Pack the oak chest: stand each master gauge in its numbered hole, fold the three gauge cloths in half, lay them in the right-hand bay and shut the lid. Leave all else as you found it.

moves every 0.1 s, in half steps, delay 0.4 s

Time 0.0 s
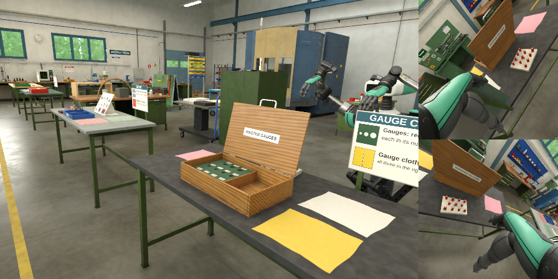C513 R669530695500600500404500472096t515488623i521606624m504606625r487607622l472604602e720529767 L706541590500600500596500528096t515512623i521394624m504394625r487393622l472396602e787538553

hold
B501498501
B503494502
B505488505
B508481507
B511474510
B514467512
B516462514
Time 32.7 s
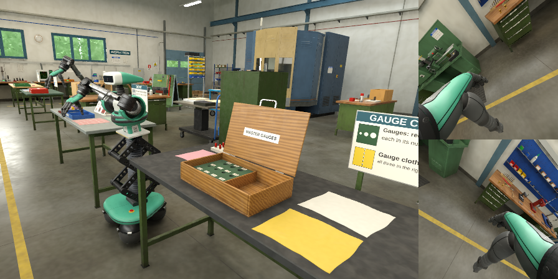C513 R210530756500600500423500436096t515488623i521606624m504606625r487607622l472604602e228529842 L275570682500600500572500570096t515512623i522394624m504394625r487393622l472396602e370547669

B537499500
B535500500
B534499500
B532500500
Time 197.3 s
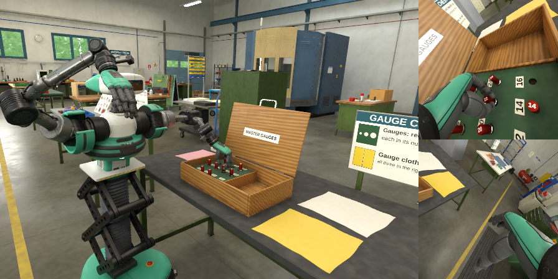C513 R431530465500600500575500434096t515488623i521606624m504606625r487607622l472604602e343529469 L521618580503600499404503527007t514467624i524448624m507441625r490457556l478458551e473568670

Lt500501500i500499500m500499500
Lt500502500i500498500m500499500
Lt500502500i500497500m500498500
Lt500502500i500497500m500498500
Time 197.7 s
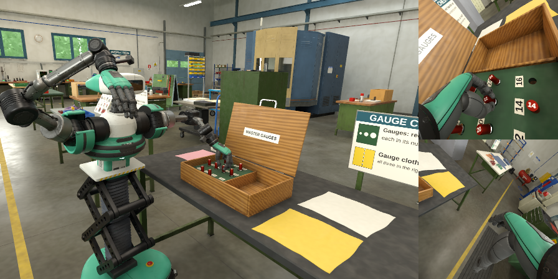C513 R431530465500600500575500434096t515488623i521606624m504606625r487607622l472604602e343529469 L521619580503600499404503527008t514467624i524448624m507440625r490457556l478458551e473568670

Lt500506500i501487501m500493500r500500503l501502502
Lt500504500i500488501m500495500r500501504l500501503
Lt501502500r500502507l500502505
Lm499500500l500501504
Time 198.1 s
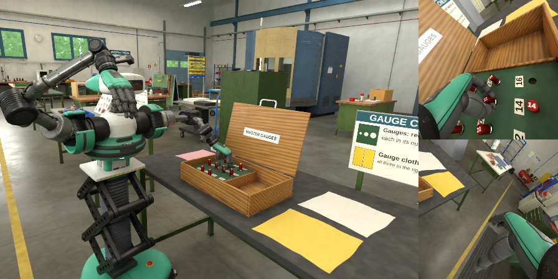C513 R431530465500600500575500434096t515488623i521606624m504606625r487607622l472604602e343529469 L521619580503600499404503527013t514470624i524446625m507438625r490457556l478458551e473568670

Lr500500503
Lr500500502l500500502
Lr500500502
Ll501500502
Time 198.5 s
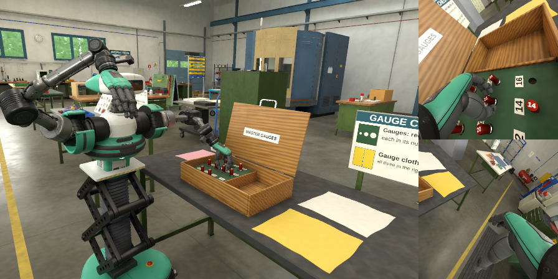C513 R431530465500600500575500434096t515488623i521606624m504606625r487607622l472604602e343529469 L521619580503600499404503527026t515474624i524434626m507433625r490459560l478460554e473568670

Lr500500502
L500494500
L500484500
L500468503
L498448504
L493436523
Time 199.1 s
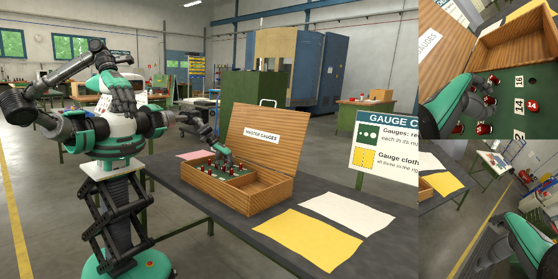C513 R431530465500600500575500434096t515488623i521606624m504606625r487607622l472604602e343529469 L521619580503600499404503527026t515474624i524433626m506433625r490459566l479460559e473568670

L486434554501502502500e454526536
L479440580501504502500e433544547
L474444591500504503500e425550543
L473448595501504504500e426546535
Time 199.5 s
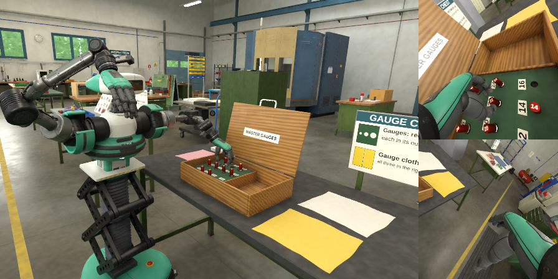C513 R431530465500600500575500434096t515488623i521606624m504606625r487607622l472604602e343529469 L521611581503600499404504527026t515474624i524433626m506433625r490459566l479460559e472567670

L474448594502504503500e431544526
L473454595502504503500e434544519
L469460597e431544516
L465468601e429544510
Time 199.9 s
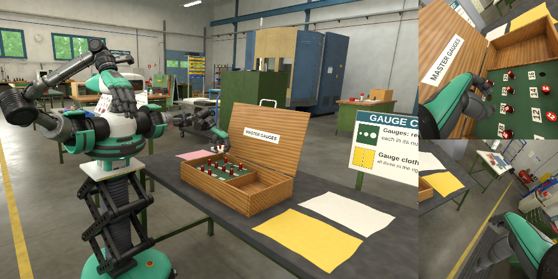C513 R431530465500600500575500434096t515488623i521606624m504606625r487607622l472604602e343529469 L517599596502600499404503528026t515474624i524433626m506433625r490459566l479460559e461574678

L463474602501500502500e428542505
L461482604e427542501
L459492603e428542495
L461498604501496502500e431540490
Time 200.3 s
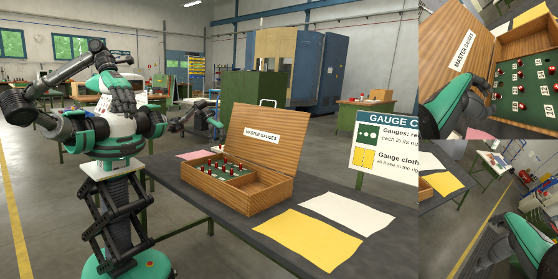C513 R431531465500600500575500434096t515488623i521606624m504606625r487607622l472604602e343529469 L511590616501600499405501530026t515474624i524433626m506433625r490459566l479460559e446584683

L465502605501494502500e435534488
L475510608501492502500e443530486
L491516609501488502500e486550473
L508526605501482502500e531570458
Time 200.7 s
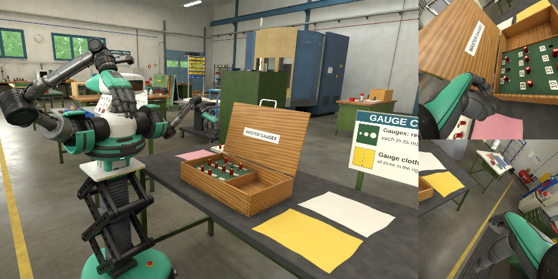C513 R431530465500600500575500434096t515488623i521606624m504606625r487607622l472604602e343529469 L503587636501600499405501530026t515474624i524433626m506433625r490459566l479460559e431593683

L528532598501478502500e550566456
L541538592501474502500e538540471
L552540586501472502500e508504497
L556542585503470500500e490482513
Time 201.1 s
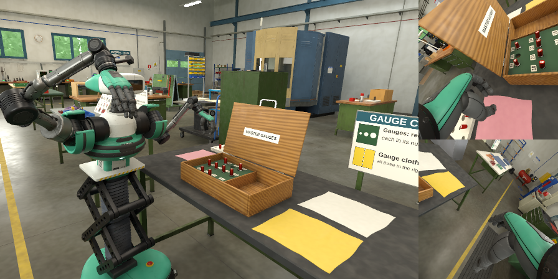C513 R430530465500600500575500434096t515488623i521606624m504606625r487607622l472604602e343529469 L499589658501600499403501523026t515474624i524433626m506433625r490459566l479460559e421601679

L561540585503470500500
L561542585502470499500
L562544583503470498500e521490507
L563544580503470498500e526490505
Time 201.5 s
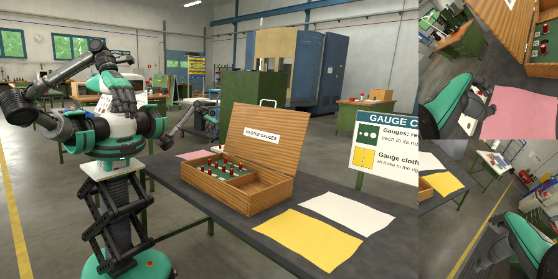C513 R431530465500600500575500434096t515488623i521606624m504606625r487607622l472604602e343529469 L507597676499600499400499506026t515474624i524433626m506433625r490459566l479460559e428610674

L563542580502470499500e534488504
L557542577502472499500e532484505
L549548566503476498500e527490502
L534544544503484498500e517498499
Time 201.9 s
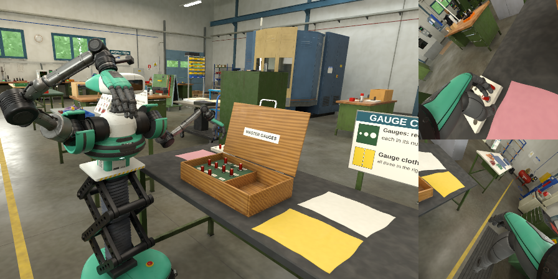C513 R431530465500600500575500434096t515488623i521606624m504606625r487607622l472604602e343529469 L519606694499600499401499485026t515474624i524433626m506433625r490459566l479460559e429606676

L519534521
L506520505l500501501
L500506500502498499500
L500500500
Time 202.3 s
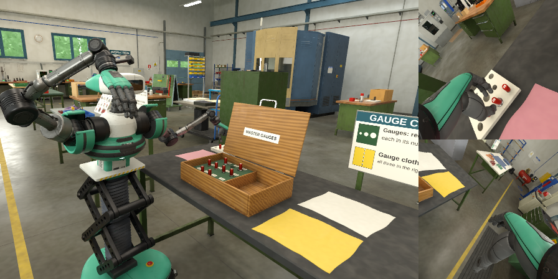C513 R431530465500600500575500434096t515488623i521606624m504606625r487607622l472604602e343529469 L529616708499600499405499468026t515474624i524433626m506433625r490459566l479460559e435604677

hold
hold
hold
hold
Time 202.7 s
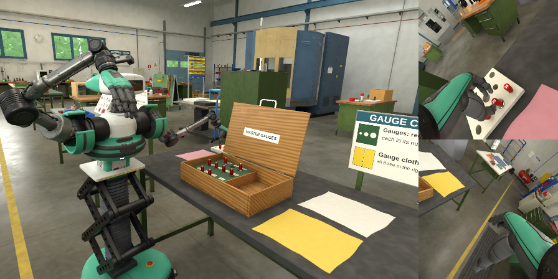C513 R431530465500600500575500434096t515488623i521606624m504606625r487607622l472604602e343529469 L531619710500600500406500467026t515474624i524433626m506433625r490459566l479461560e435605676

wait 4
L500508497
L500518497e487498503
L500528497e482494506
L499532498e482498504
L499530498
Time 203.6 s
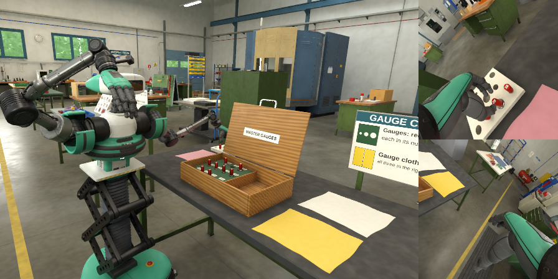C513 R431530465500600500575500434096t515488623i521606624m504606625r487607622l472604602e343529469 L531619710500600500406500466026t515474624i524433626m506433625r490459566l479461560e435605677

L499522498
L500510500
L500504500
hold
